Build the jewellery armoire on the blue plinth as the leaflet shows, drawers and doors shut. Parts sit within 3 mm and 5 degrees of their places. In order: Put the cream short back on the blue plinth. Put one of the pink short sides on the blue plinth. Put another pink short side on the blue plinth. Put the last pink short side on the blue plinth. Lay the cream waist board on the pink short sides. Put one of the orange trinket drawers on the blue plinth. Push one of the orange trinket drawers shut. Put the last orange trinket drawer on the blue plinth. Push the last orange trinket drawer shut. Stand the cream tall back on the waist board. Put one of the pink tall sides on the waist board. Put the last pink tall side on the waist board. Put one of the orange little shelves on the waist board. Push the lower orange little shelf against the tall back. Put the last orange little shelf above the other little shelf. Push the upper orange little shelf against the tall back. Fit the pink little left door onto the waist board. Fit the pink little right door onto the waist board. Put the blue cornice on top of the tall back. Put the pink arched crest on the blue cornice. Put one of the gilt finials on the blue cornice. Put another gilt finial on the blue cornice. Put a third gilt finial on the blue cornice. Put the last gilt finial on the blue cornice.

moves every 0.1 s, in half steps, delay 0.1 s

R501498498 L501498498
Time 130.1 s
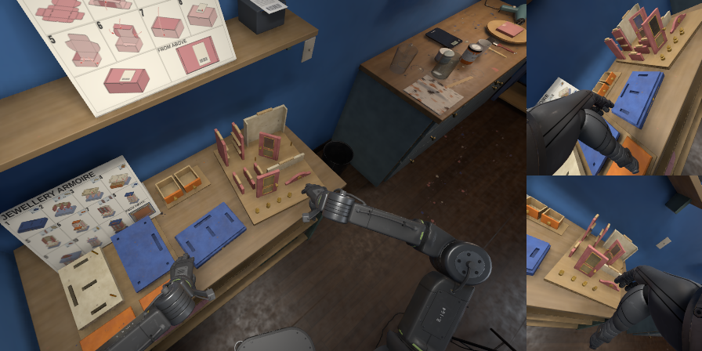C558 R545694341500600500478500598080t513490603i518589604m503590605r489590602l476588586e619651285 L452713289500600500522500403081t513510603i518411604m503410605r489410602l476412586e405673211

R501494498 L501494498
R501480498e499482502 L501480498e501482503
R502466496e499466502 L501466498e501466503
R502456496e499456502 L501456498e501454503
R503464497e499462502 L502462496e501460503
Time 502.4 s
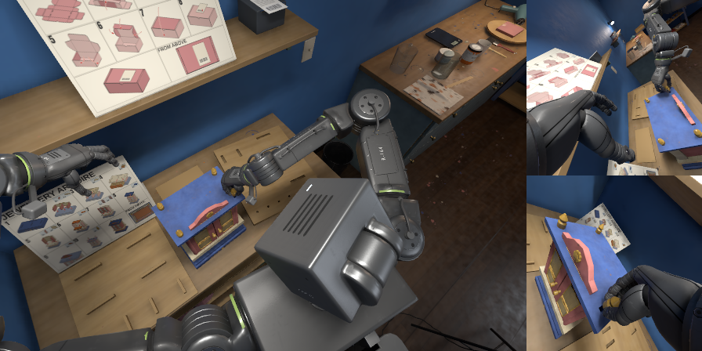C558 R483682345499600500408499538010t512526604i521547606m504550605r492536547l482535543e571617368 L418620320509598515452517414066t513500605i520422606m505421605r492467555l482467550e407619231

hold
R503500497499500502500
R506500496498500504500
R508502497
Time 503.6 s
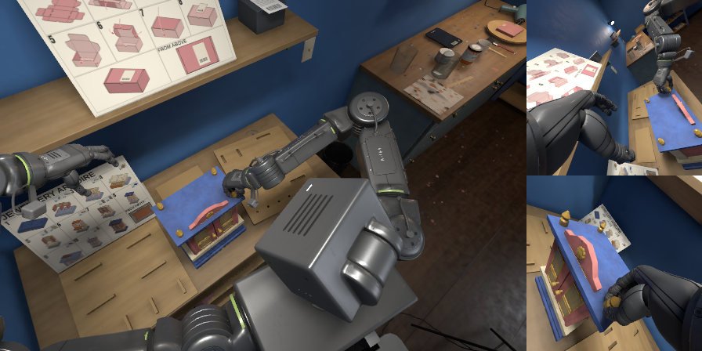C558 R483685344497600500408497538010t512526604i521547606m504550605r492536547l482535543e572620369 L417620320509598515452518414066t513500605i520422606m505421605r492467555l482467550e407619231

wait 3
Rt503511497i498493498m500495498
Rt501504499i499498499m500498499
Rt500499500i500501500m500501500
Rt500499500i500501500m500501500
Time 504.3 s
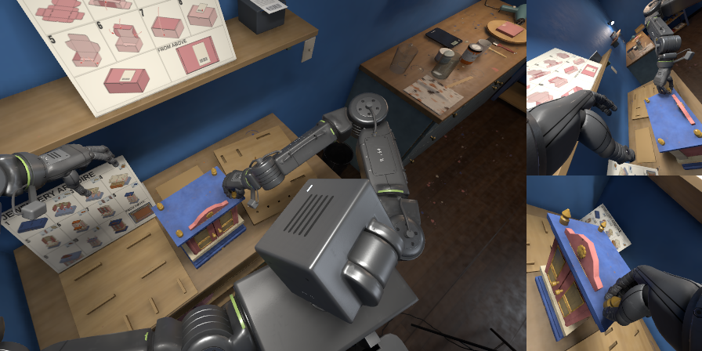C558 R483685344497600500408497538010t512525605i520547606m504550605r492536547l482535543e571621369 L417620320509598515452518414066t513500605i520422606m505421605r492467555l482467550e407619231

Rt500498500i500502500m500502500
Rt500498500i500502500m500502500
Rt500494500i500507499m500506500r500499501l500500501
Rt501488500i500514499m500511500r500500503l501498502
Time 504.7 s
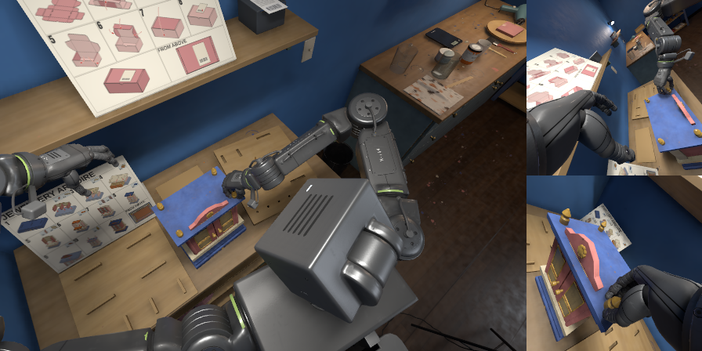C558 R483686344497600500408497538015t512523604i521550606m504553605r492536547l482535543e571621369 L417620320509598515452518414066t513500605i520422606m505421605r492467555l482467550e407619231

Rt501483499i500516499m501512500r500499503l501498504
Rt501484499i499511500r500499506l500499503
Rt501488499
Rt500501500r500499504l500500501
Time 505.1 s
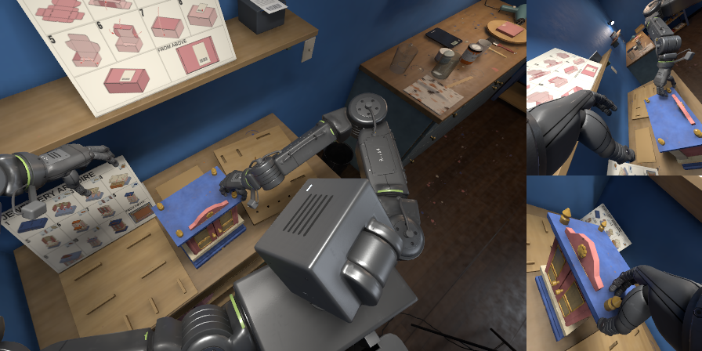C558 R483686344497600500408497538046t513507604i520565605m505565605r492535552l482533547e571621369 L417620320509598515452518414066t513500605i520422606m505421605r492467555l482467550e407619231

Rt500507501l500500501
Rl500500501
Rl500500501
Rl500500501
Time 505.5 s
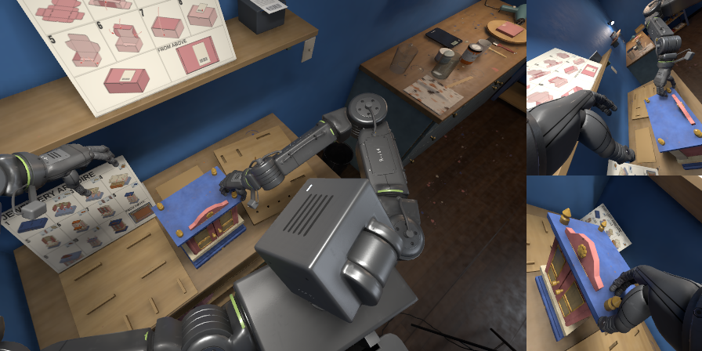C558 R483686344497600500408497538042t513511604i520566605m505566605r492534555l482533548e571621369 L417620320509598515452518414066t513500605i520422606m505421605r492467555l482467550e407619231

R503494499l501500502
R503472499
R508448502
R529430518
R554424536e579450486
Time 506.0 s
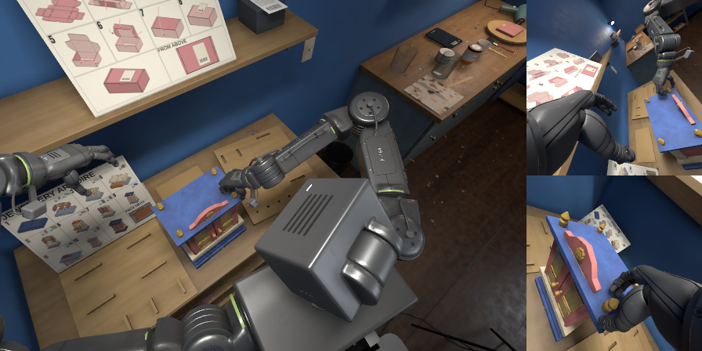C558 R483683344497600500408497538041t513512605i520566605m505566605r492534555l482533550e572620368 L417620320509598515452518414066t513500605i520422606m505421605r492467555l482467550e407619231

R577424553
R591428562
R593432565
R588438563
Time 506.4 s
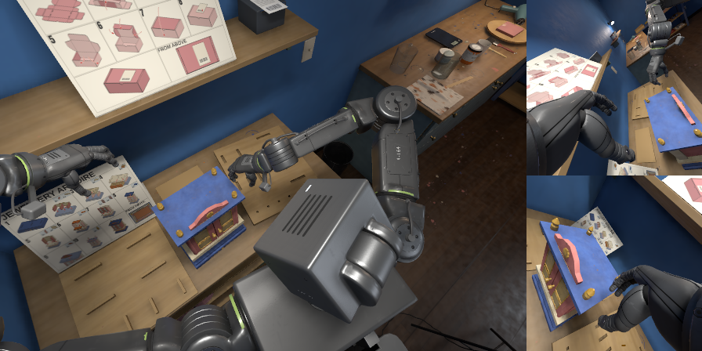C558 R492671351496600500408497538041t513512605i520566605m505566605r492534555l482533550e586613366 L417620320509598515452518414066t513500605i520422606m505421605r492467555l482467550e407619231

R576446555
R561456544
R540472527
R523484513
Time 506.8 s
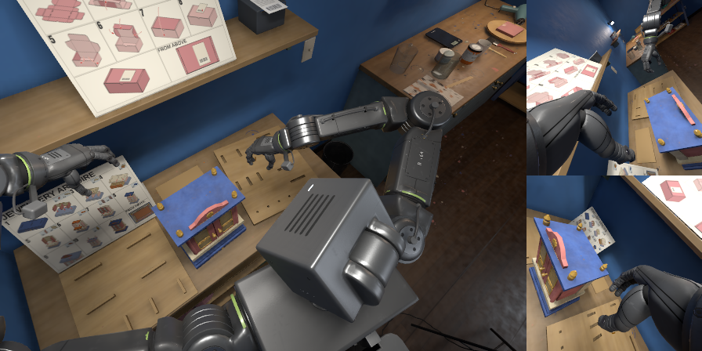C558 R504662360496600500408497538041t513512605i520566605m505566605r492534555l482533550e603613361 L418620320509598515452518414066t513500605i520422606m505421605r492467555l482467550e407619231

hold
hold
hold
hold
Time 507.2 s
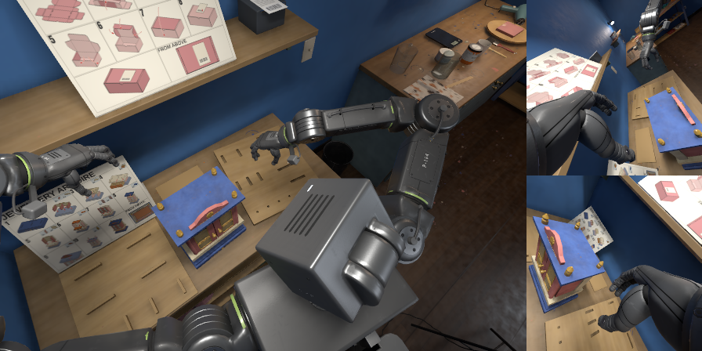C558 R507661362496600500408497538041t513512605i520566605m505566605r492534555l482533550e606613360 L418620320509598515452518414066t513500605i520422606m505421605r492467555l482467550e407619232

hold
hold
hold
hold
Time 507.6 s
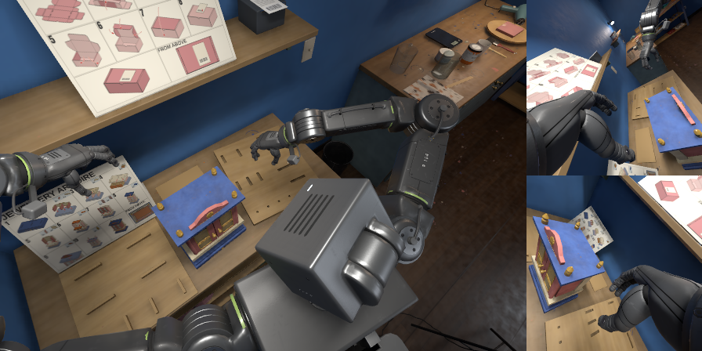C558 R507661362497600500408497538041t513512605i520566605m505566605r492534555l482533550e606613360 L418620320509598515452518414066t513500605i520422606m505421605r492467555l482467550e407619232

hold
hold
hold
hold
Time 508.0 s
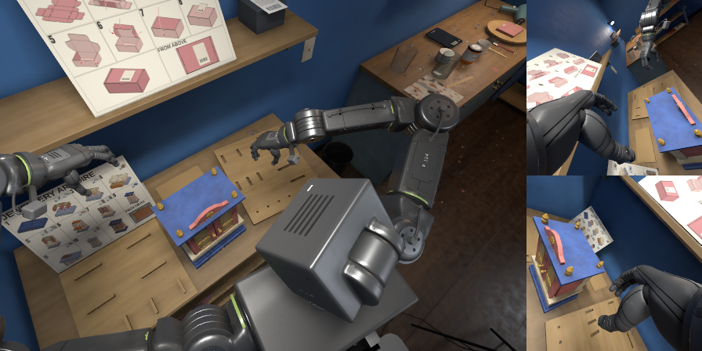C558 R507661362497600500408497538041t513512605i520566605m505566605r492534555l482533550e605613360 L418620320509598515452518414066t513500605i520422606m505421605r492467555l482467550e407619232

done
